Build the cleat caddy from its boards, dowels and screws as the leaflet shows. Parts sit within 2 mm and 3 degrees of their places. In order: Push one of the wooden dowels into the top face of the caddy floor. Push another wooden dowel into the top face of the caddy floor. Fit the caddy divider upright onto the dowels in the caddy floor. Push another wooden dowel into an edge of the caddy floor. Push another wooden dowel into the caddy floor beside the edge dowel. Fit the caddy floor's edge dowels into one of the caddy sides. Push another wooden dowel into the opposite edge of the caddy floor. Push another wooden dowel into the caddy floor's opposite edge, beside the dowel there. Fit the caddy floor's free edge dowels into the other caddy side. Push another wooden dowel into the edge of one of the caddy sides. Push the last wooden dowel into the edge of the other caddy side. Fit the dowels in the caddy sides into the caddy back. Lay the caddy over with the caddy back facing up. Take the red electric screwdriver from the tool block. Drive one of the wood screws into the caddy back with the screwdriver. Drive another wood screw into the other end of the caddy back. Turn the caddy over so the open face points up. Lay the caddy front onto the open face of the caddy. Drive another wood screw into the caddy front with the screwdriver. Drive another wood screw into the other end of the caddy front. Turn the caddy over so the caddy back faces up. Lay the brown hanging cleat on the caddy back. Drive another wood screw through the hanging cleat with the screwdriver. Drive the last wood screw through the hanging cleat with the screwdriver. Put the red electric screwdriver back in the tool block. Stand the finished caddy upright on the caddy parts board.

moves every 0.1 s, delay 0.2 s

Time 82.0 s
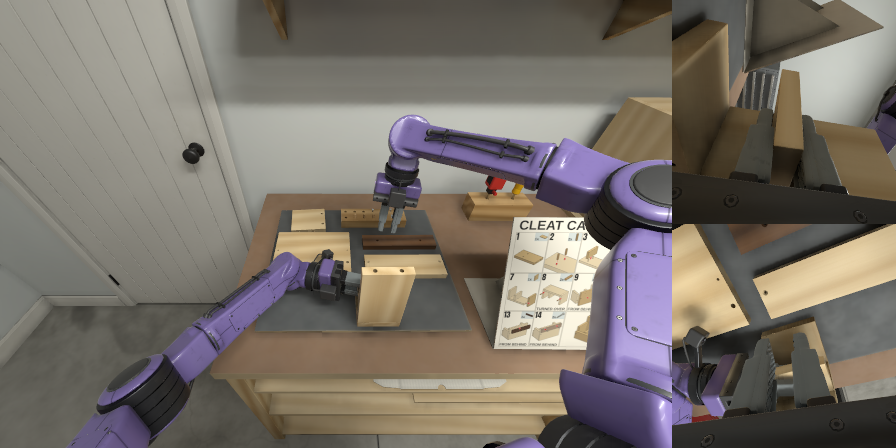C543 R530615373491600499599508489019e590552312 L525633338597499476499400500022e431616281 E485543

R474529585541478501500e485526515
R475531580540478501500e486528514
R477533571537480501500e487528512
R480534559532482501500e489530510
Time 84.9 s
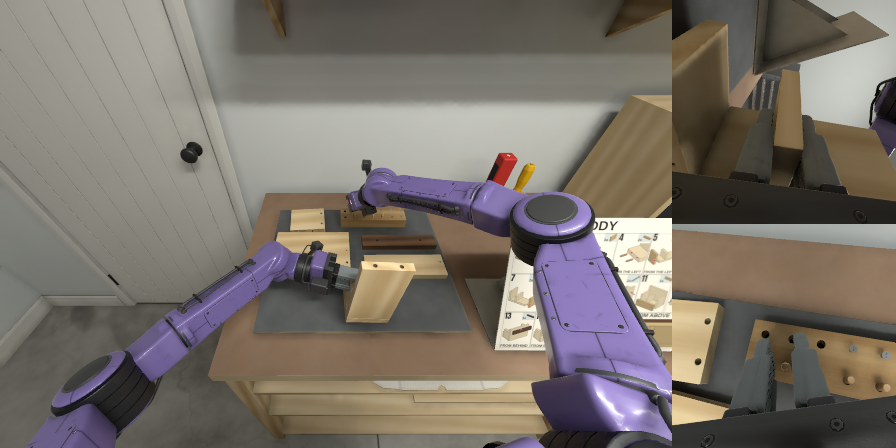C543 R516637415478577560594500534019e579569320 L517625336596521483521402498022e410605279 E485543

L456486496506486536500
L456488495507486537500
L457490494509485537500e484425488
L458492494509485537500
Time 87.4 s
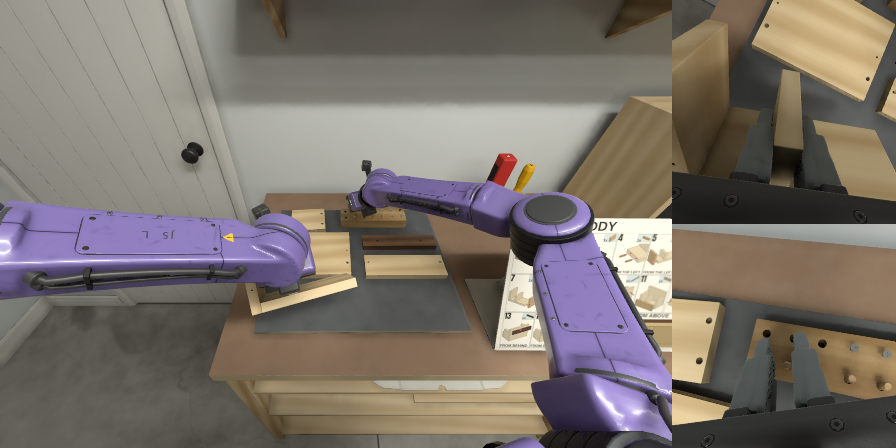C543 R516637415478577560594500534019e578570319 L479611334496584554596489526022e412532268 E485543

L515482512530497474500e481512499
L514486510529494472500e480523507
L512492508528491469500e483535517
L510495507528487466500e489544524
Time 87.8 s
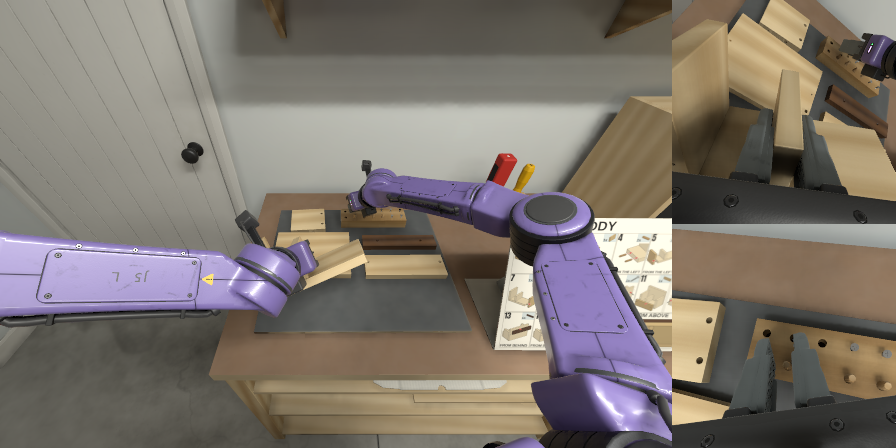C543 R516637415478577560594500534019e579570320 L484605339512560579588456520022e407535268 E485543

L507500504526482463500e499553531
L504504502524478462500e507559534
L501508499522475464500e514567535
L499512497521473466500e519575533
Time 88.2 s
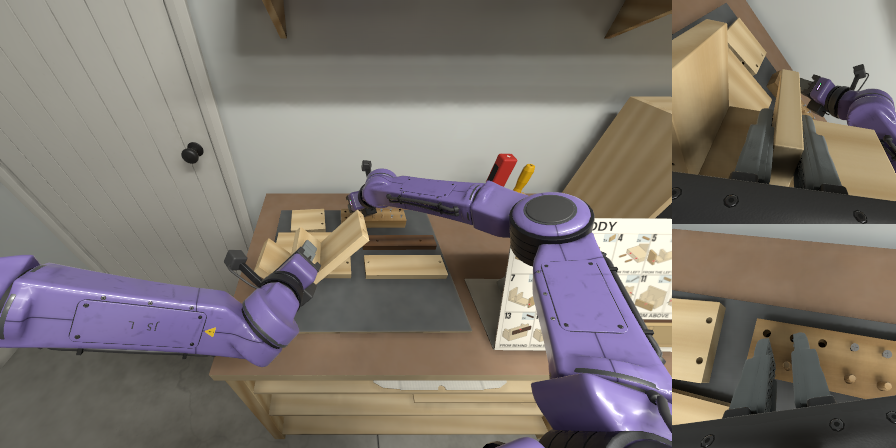C543 R516637415478577560594500534019e579570320 L486604341513530594560422516022e405550276 E485543

L496516495519472469500e522585527
L493521493517471471500
L491526492516472474500
L489531490515473477500
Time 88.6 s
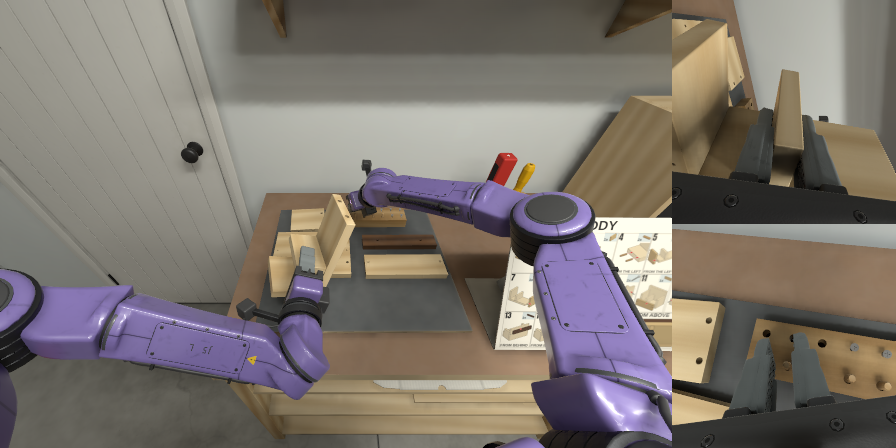C543 R516636415478577560594500534019e579569319 L485608341490509599524404511022e411574285 E485543

L490540489511479484500
L493548490507487490500
L496548493
L498543496
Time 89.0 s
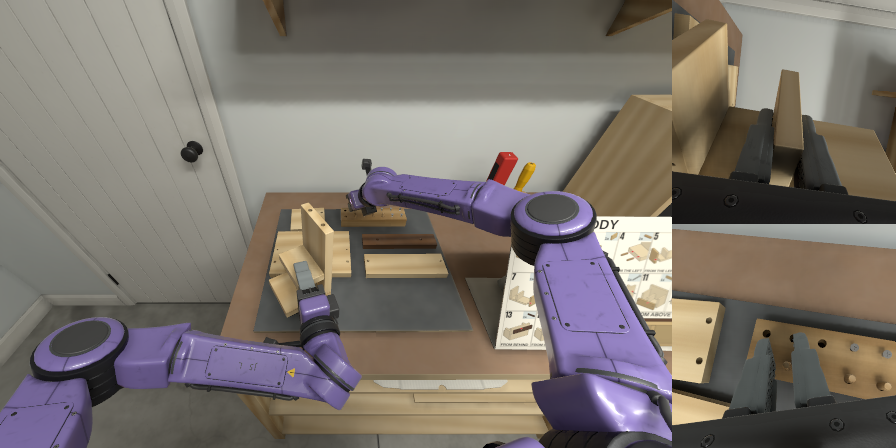C543 R516636415478577560594500534019e579569319 L481619338466501594501400501022e418601284 E485543

L499529498
hold
hold
hold
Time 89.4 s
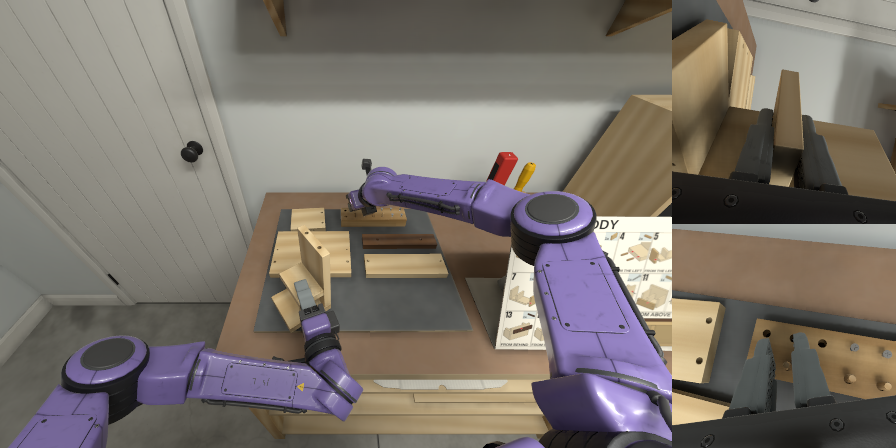C543 R516636415478577560594500534019e579569319 L481631337465500594500400500022e420606282 E485543

hold
L500500500501499500500
L500501500502499500500
hold
hold
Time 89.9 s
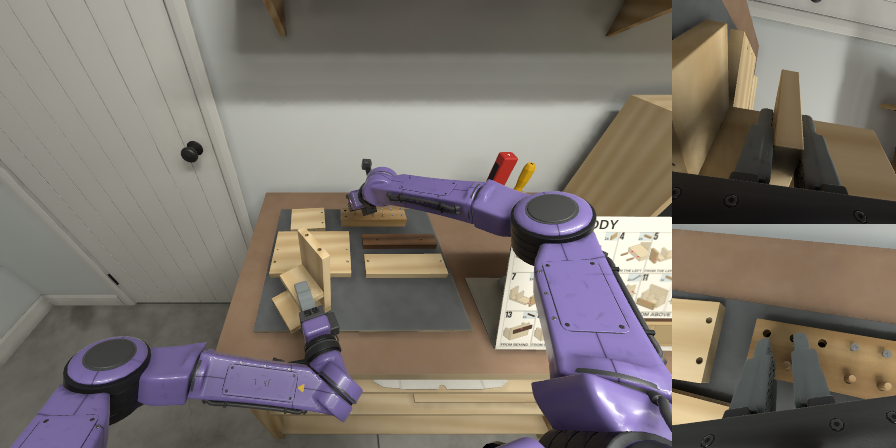C543 R516636415478577560594500534019e579569319 L481631337465500594500400500022e421606282 E485543

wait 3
R500499499
R499498498
R499497497
hold
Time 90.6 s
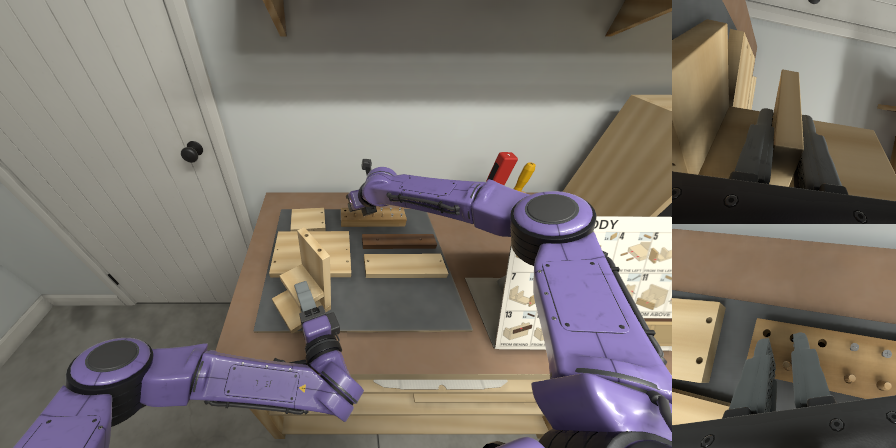C543 R516636415478577560594500534019e579569320 L481632337464499593500400499022e421607282 E485543

hold
hold
L500499500
hold
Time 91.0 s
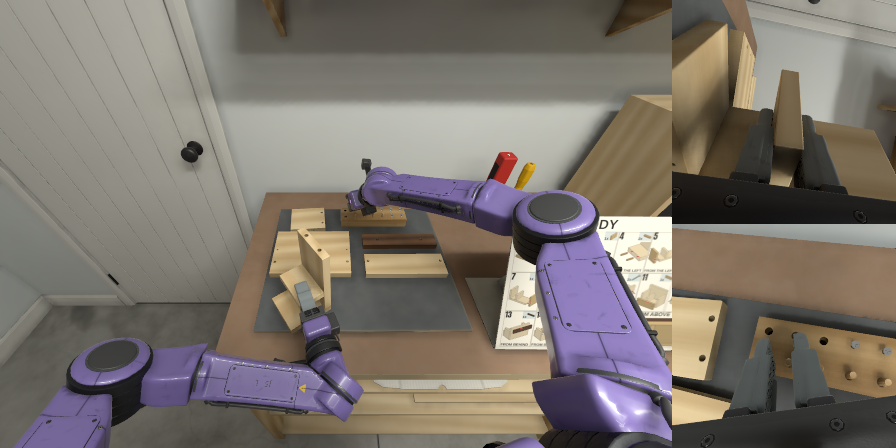C543 R516635414478577560594500534019e579568319 L481631337464499593500400499022e421607282 E485543

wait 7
L500500500500500500514
hold
hold
hold
hold
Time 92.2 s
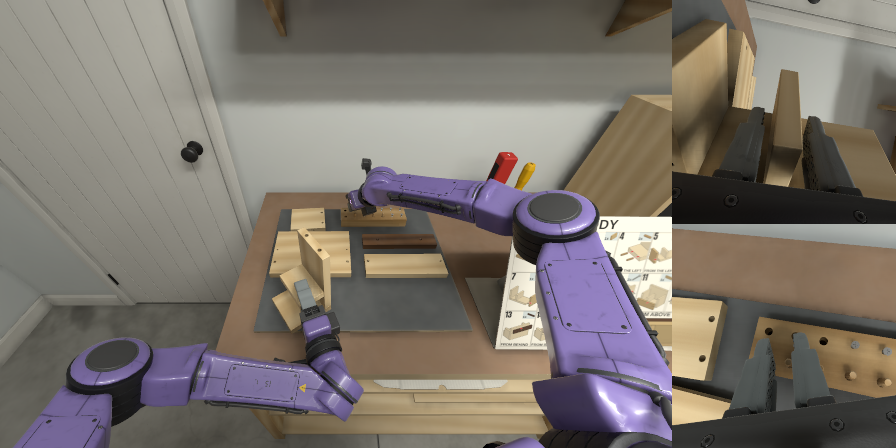C543 R516635415478577560594500534019e579569319 L481631337464499593500400499036e421606283 E485543

hold
L502500493
L507499480
L503500470499500496500
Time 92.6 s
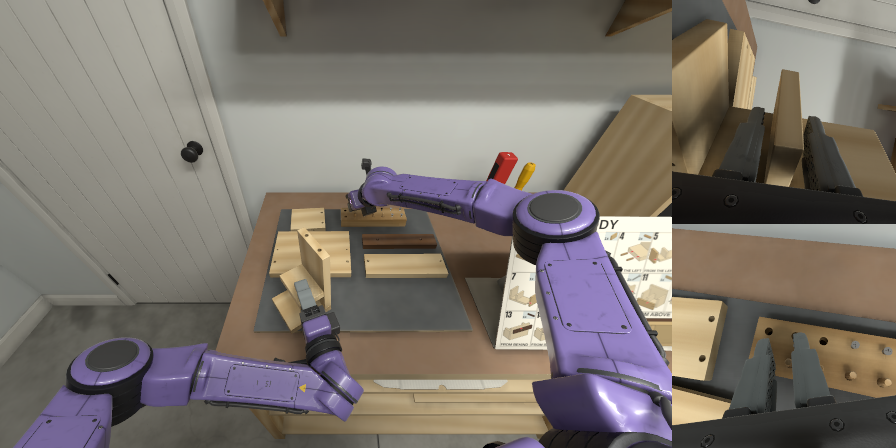C543 R516635415478577560594500534019e579569319 L481632337464499593500400499036e421607282 E485543

L489502468496500488500
L474505474491500479500
L468507485484500470500
L470509494479501464500
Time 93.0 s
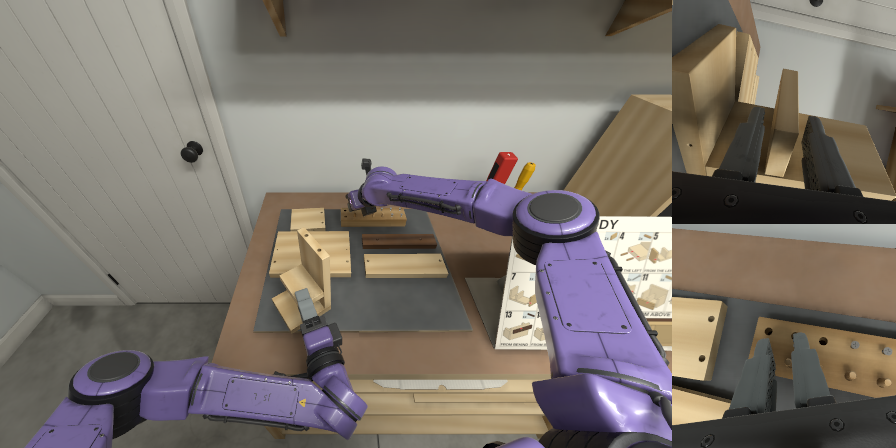C543 R516635415478577560594500534019e579569319 L479632328465507593490401503036e416613278 E485543

L475509500477502460500
L480509502476503460500e446460483
L484508503475505461500e445462474
L486506503475506462500
